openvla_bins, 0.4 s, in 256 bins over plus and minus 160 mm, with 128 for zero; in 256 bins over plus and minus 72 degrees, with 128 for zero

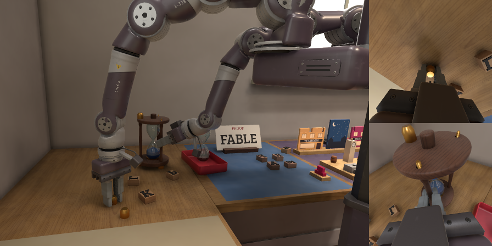R -89 76 892, -78 39 49, 47 -17 87, 12. L -202 215 659, -3 98 20, 64 -14 76, 23. Base. Camera 365, 3 -98 -21

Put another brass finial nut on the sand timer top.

128 128 128 128 128 128 0 129 121 127 128 128 128 55 128 128 128
